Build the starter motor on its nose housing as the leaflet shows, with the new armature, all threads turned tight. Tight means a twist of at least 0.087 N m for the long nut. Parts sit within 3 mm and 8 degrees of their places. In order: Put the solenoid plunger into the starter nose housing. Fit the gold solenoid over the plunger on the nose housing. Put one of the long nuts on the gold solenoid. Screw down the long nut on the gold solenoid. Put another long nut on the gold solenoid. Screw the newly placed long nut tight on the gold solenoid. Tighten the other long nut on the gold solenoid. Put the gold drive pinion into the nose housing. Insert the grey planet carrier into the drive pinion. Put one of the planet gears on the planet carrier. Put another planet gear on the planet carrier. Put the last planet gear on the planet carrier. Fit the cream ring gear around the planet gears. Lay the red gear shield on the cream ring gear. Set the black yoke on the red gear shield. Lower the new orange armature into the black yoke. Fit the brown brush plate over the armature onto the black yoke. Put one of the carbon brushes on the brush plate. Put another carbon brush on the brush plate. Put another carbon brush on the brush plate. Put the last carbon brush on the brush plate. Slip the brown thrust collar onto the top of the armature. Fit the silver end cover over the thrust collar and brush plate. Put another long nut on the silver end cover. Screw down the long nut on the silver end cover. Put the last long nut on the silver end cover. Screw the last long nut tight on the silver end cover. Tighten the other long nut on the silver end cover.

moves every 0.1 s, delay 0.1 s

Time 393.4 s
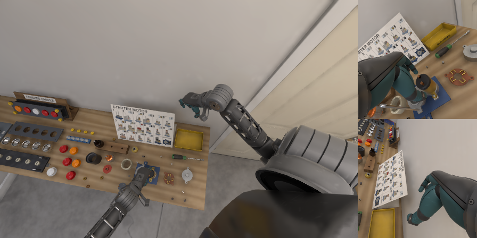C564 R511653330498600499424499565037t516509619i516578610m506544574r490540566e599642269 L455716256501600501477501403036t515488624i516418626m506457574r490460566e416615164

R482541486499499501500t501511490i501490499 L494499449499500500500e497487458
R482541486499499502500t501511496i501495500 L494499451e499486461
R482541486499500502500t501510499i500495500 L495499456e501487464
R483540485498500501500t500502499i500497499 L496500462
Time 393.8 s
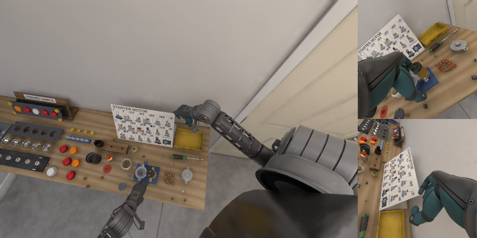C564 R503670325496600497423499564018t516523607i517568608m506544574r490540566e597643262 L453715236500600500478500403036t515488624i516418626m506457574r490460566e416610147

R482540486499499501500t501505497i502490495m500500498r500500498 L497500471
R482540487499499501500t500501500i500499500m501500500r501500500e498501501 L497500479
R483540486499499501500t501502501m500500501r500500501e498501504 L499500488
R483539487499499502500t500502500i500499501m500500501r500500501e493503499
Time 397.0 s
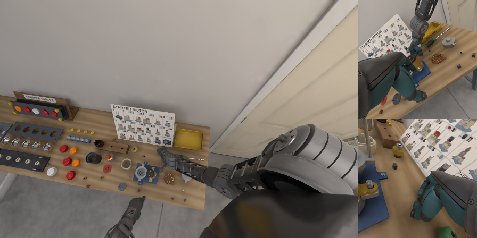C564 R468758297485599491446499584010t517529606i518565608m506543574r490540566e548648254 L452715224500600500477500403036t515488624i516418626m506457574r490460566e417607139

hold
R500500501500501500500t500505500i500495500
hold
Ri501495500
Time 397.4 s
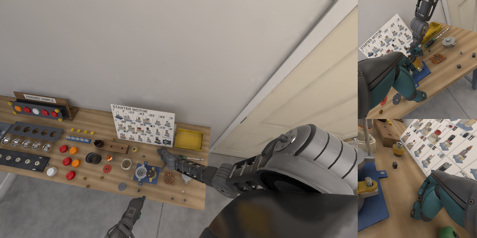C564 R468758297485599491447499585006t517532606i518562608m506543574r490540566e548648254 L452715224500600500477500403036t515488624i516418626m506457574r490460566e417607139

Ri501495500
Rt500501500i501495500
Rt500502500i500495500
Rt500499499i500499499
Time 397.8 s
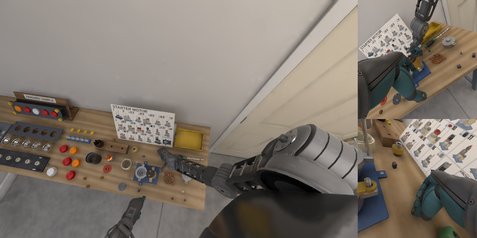C564 R468758297485599491447499585001t517534606i519557608m506543574r490540566e548648254 L452715224500600500477500403036t515488624i516418626m506457574r490460566e417607139

Rt500501498i500498498m500500499r500500498
Rt501504498i501496497m500500497r500500497
Rt501505498r500500497
Rt501506498i501494497m500500497r500500497
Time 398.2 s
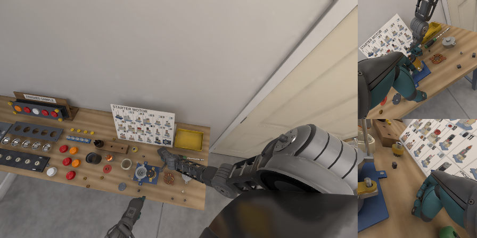C564 R468758297485599491447499585000t518535605i519556607m507543572r490540564e548648254 L452715224500600500477500403036t515488624i516418626m506457574r490460566e417607139

Rm500500497r500500497
Rm500500497r500500497
Rm500500497r500500497
Ri501494497m500500497r500501497
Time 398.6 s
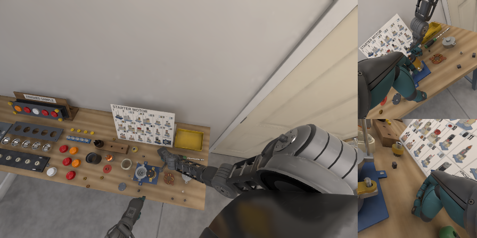C564 R468758297485599491447499585000t518535606i519556608m507544568r490540560e548648254 L452715224500600500477500403036t515488624i516418626m506457574r490460566e417607139

R500498500
R500488501501499500500m500500497r500501498e517503502
R500477501500497500500e531505507
R500476497500490500500e536505517
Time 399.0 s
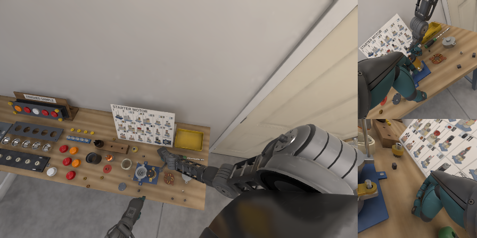C564 R468754297485599492446499584000t518535606i519556608m507544565r490541557e555649255 L451715224500600500477500403036t515488624i516418626m506457574r490460566e417607139

R497480493500484500500m500501498r500501499e531503524
R496484491500481500500
R494485489499481500500
R493487488499481500500
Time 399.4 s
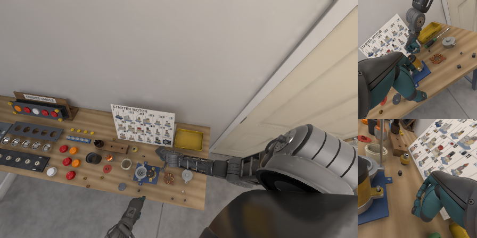C564 R467746294488599489429499570000t518535606i519556608m507545563r490542556e565650266 L452715224500600500477500403036t515488624i516418626m506457574r490460566e417607139

R493488486499481500500
R493490486499481500500
R492490485500481500500
R491490486500481501500
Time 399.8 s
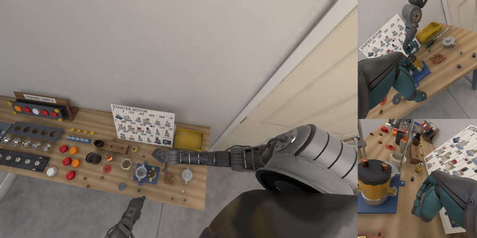C564 R464741288492599486412499548000t518535606i519556608m507545562r490542556e567648279 L452715224500600500477500403036t515488624i516418626m506457574r490460566e417607139

R491490485499481501500
R492491486499482500500
R491491485499482500500
R491491484499481500500
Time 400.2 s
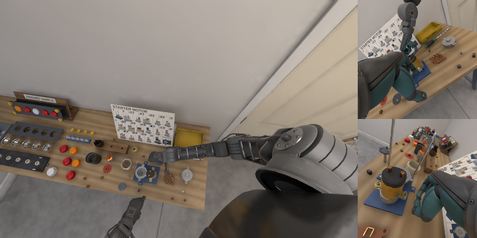C564 R461737281495599484403499523000t518535606i519556608m507545562r490542556e564644291 L452715224500600500477500403036t515488624i516418626m506457574r490460566e417607139

R492492485500481500500
R493498487500484500500
R494503489499488500500
R496503495499493500500
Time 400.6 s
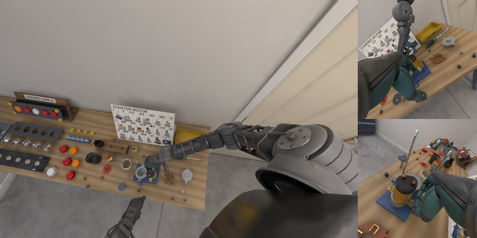C564 R458736275499599484400499498000t518535606i519556608m507545562r490542556e556640300 L452715224500600500477500403036t515488624i516418626m506457574r490460566e417607139

hold
hold
hold
R500500499
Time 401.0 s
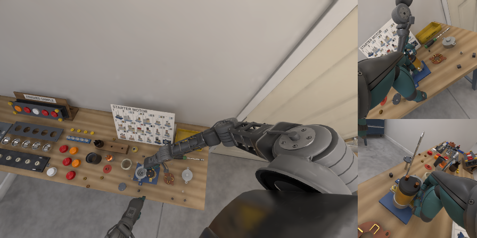C564 R457736274500599483400499494000t518535606i519556608m507545562r490542556e554639301 L452715224500600500477500403036t515488624i516418626m506457574r490460566e417607139

R500501499
R500502498
R500503499500500501500
R501505500
R501505501
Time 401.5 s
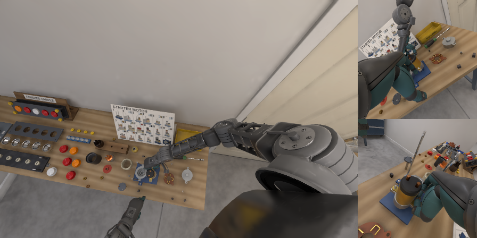C564 R457738274499599483400498494000t518535606i519556608m507545562r490542556e554639300 L452715224500600500477500403036t515488624i516418626m506457574r490460566e417607139

R500504500
R499504500
R500506500
hold
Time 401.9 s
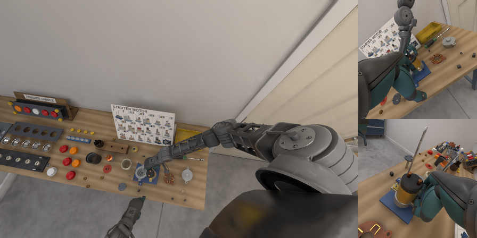C564 R457740274499599483400498494000t518535606i519556608m507545562r490542556e553640300 L452715224500600500477500403036t515488624i516418626m506457574r490460566e417607139

R500503500
hold
hold
R500500500
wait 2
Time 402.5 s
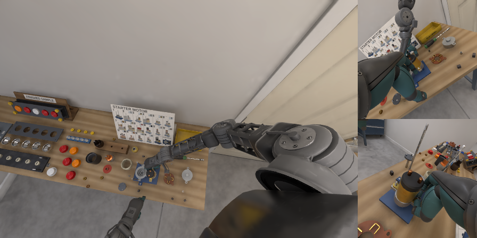C564 R457740274499599483400498494001t518534606i519556608m507545562r490542556e552640299 L452715224500600500477500403036t515488624i516418626m506457574r490460566e417607139

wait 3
Rt500503499i501497499
Rt500501500i500499500
Rt500498500i500502500
Rt500496500i499504500
Rt500496500i499504499
Ri499505500m500500501r500500501
Rt500501500m500499506r500499505
Rt500501500m500499508r500498506
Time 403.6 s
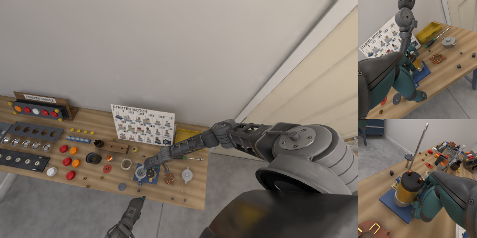C564 R457740274499599483400498494008t518530606i518562608m507544563r490542557e552640299 L452715224500600500477500403036t515488624i516418626m506457574r490460566e417607139

Rm500499507r500498506
Rm500500505r500499505
Rm500500504
Rr500500502
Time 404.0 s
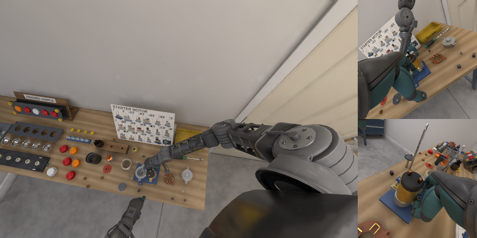C564 R457740274499599483400498494007t518531606i518563608m507543572r490540564e552640299 L452715224500600500477500403036t515488624i516418626m506457574r490460566e417607139

hold
R500500499500502499500t500501500i500499500r500500501
R501500499500507499500
R502500499501509499500
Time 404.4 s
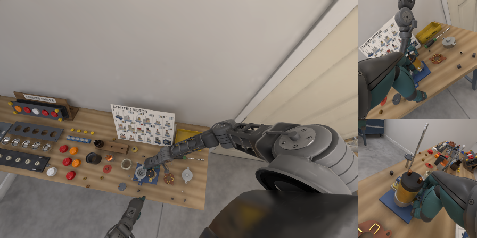C564 R457740274499599483400499496006t518531606i518562608m507543574r490540566e554641297 L452715224500600500477500403036t515488624i516418626m506457574r490460566e417607139

R502500500501506499500
hold
R499500502
hold
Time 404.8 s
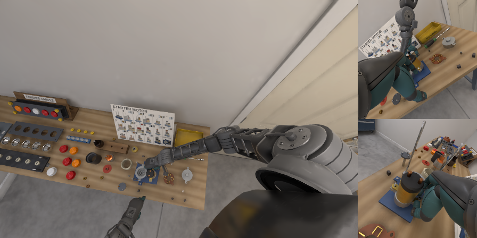C564 R457740274499599484400500503006t518532606i518562608m507543574r490540566e556643294 L452715224500600500477500403036t515488624i516418626m506457574r490460566e417607139

hold
Rt500504500i501495500
hold
Ri501495500
Rt499498500i500495500
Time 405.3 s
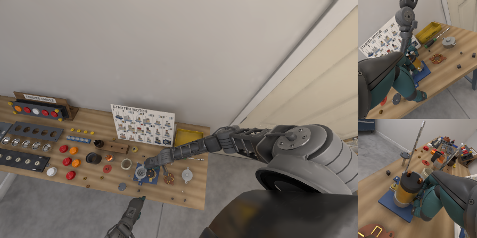C564 R457740274499599484400500503001t518534606i519558608m507543574r490540566e556643294 L452715224500600500477500403036t515488624i516418626m506457574r490460566e417607139

Rt500499499i500499499
Rt500502498i500498498m500500499r500500499
Rt501505498i501496497m500500497r500500497
Rt500505498i501495497
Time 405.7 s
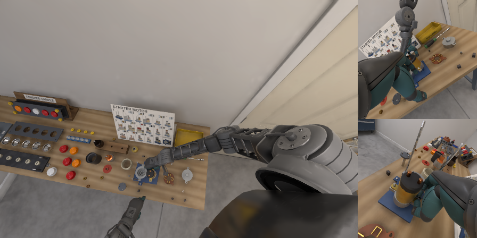C564 R457740274499599484400499503000t518535606i519557608m507543573r490540565e556643294 L452715224500600500477500403036t515488624i516418626m506457574r490460566e417607139

Rt500505498i501493497m500500497r500500497
Rm500500497r500500497
Rm500500497r500500497
Rt501505498m500500497r500500497
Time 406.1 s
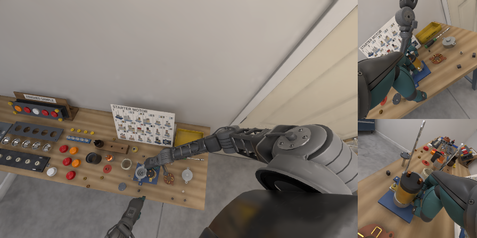C564 R457740274499599484400499503000t517535606i518556608m507543569r490540561e556643294 L452715224500600500477500403036t515488624i516418626m506457574r490460566e417607139

Rm500500497r500501497
hold
Rm500500497r500501498
hold
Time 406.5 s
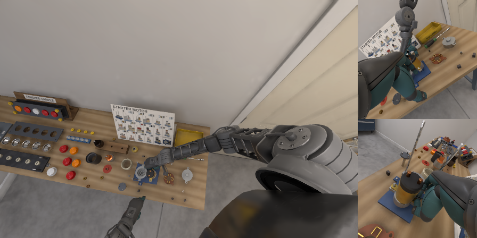C564 R457740274499599484400499503000t518535606i518556608m507543565r490541558e556643294 L452715224500600500477500403036t515488624i516418626m506457574r490460566e417607139

hold
Rm500501499r500501499
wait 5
Rt501504498i501497498m500500501r500500501
Rt500499500i500504500m500500502r500499502
Rt500498500i501505500m500500503r500499503
